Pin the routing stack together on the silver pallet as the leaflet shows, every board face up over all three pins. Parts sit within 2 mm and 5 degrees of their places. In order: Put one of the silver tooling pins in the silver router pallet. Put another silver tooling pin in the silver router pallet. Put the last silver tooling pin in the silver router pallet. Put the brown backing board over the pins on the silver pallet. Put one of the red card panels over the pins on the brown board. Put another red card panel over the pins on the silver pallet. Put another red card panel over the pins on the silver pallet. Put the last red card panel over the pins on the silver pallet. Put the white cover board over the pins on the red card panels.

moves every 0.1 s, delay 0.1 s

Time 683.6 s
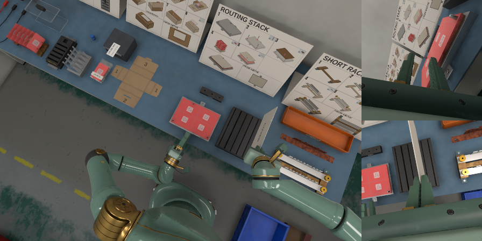C579 R571714267520587546590502457001e617655198 L508759288555491583517599499028e414732256

R484481504497494510500 L503480494504510484500e497493506
R480490505495493513500 L503480494504510484500
R478495506495492514500 L503480494504510485500
R476496506495491514500 L503480494504510485500
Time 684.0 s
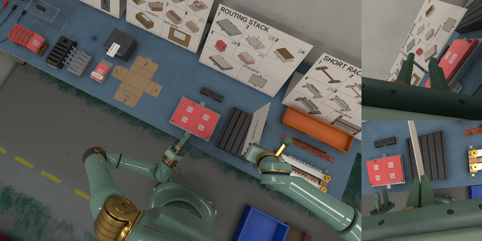C579 R563708269501591541593515466001e617657199 L510750285563474573538592500028e413730258

R476496505495491514500 L503480494504511484500
R477495505495492514500 L503480494504511484500
R477495505495492515500 L502479494504510485500
R477495505495491515500 L502479494504510485500
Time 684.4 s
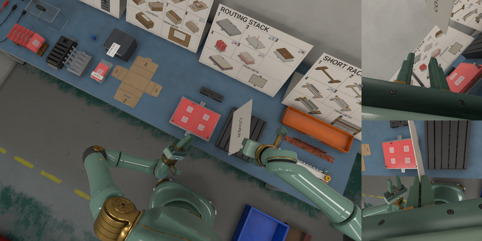C579 R553706271477592533591532475001e617662202 L511742283565456562558582497028e414729259

R477495504495491515500 L502479493504510484500
R477494504495491514500 L502481493504510485500
R477494504495492514500 L501482494504509486500
R477494504495492514500 L500484495503508488500
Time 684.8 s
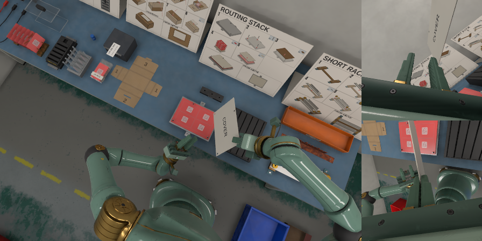C579 R544704273454586521586549484001e614668206 L512734280562439550573568491028e416730259

R479495504495492514500 L500488496502506491500
R483495503496494511500 L500493497502503495500
R488496502497496508500e494505506 L500497499501501498500
R493497501499497505500
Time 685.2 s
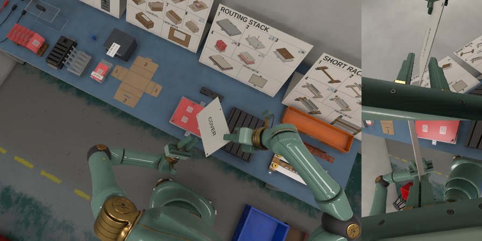C579 R536702275439579511578562488001e611673211 L512731279559433545578561488028e417731260

hold
hold
hold
L502498501
L505497502501501500500
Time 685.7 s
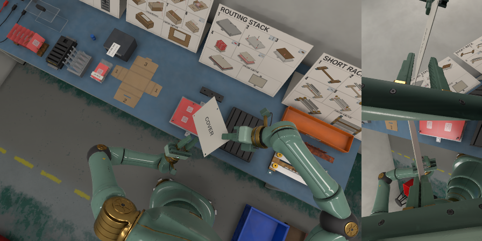C579 R536702275438577510577563489001e610674211 L512731279559433545578561488028e417730260

L508494504
L510491506501501501500
L510489506
L509490505501500501500
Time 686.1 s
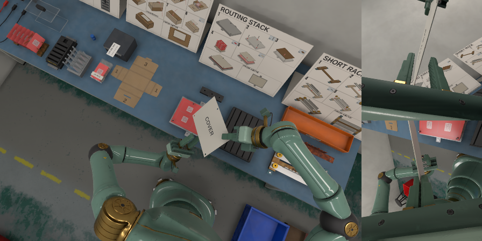C579 R536702275438578510577563489001e610674211 L515728282560433543578562488028e419730262

L506493504e504496507
L503496503
L501498501
hold
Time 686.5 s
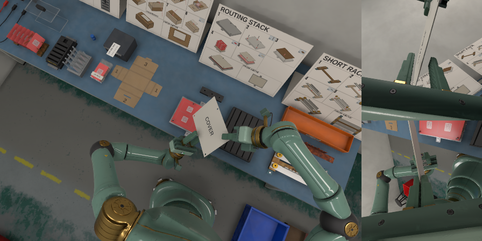C579 R536702275438578510577563489001e610674211 L517726283560433543577562489028e420729264

hold
L500500499500501500472
hold
L500499500
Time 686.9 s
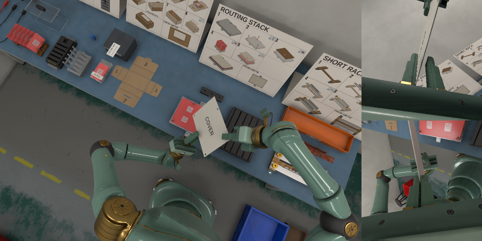C579 R536702275438578510577563489001e610674211 L518726283561433542577562488001e420729264

hold
R499500499500500500516
R499500499
hold
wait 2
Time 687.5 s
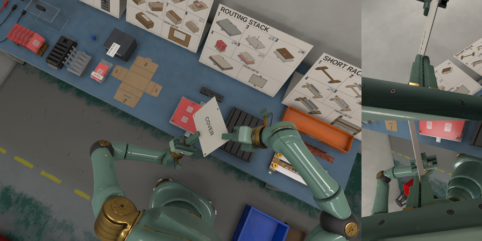C579 R536702275438578510577563488015e610673211 L518726283561433542577562488001e420728264

hold
R501499499
R504495499
R508489498 L500501500500499500500
R514485497501501498500 L499503501500497503500
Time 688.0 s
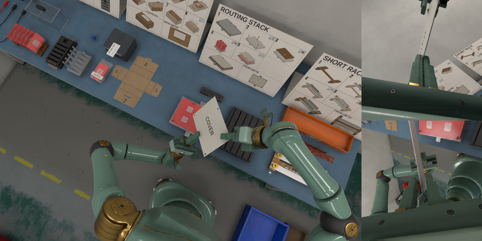C579 R537701275438577510577563489017e611673210 L518726283561433542577563488001e420729264

R519486495502503495500 L499506502499496506500
R519492493503505492500 L498510504497494510500
R518501492504507489500 L498513505496491512500
R517508492506508486500 L497515506496490514500
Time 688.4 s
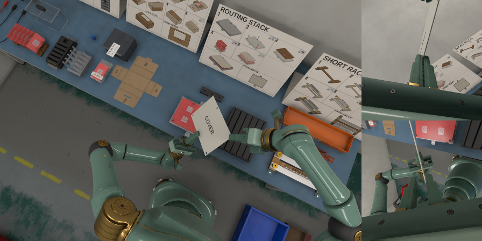C579 R544697273445582516581557486017e615668205 L517729285564441549571570492001e418727263

R515512492506508485500 L497516507496490515500
R510517494506509485500 L496516507496490515500
R506520497506509485500e499486497 L496516507496490515500
R500524499506509485500 L496516507496490515500
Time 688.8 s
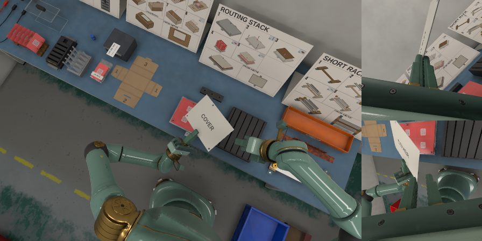C579 R549703270466589529589540480017e617663202 L516736288567458562555583497001e415726262

R496527500506509485500 L496516507496490514500
R494528501506509485500 L495516507496490514500
R494528502506509485500 L496516507496490514500
R495528501507509485500 L495516507496490515500
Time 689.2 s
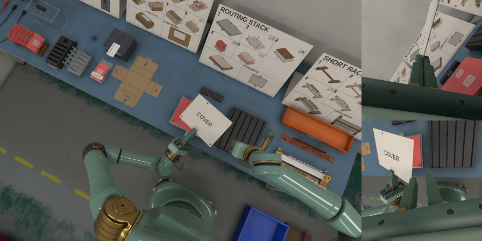C579 R548715271491591539593522470017e611659207 L514743291564476573537593499001e414727261

R495528501507509485500 L495516506496490515500
R495528501506509486500 L495515506496490515500
R495528500505508488500 L495515506496490514500
R496526500504505491500 L495516506497490514500
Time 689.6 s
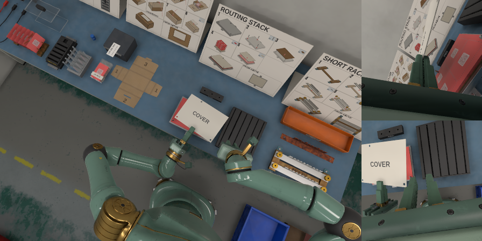C579 R546727271515587547591506460017e599658216 L512750294555494583516599497001e415729260

R497524499503503494500 L495517505497491513500
R499517499501502497500 L496518503497493510500
R500510499 L497519502498496506500e507506499
R500504500 L499516501499498503500e506504500
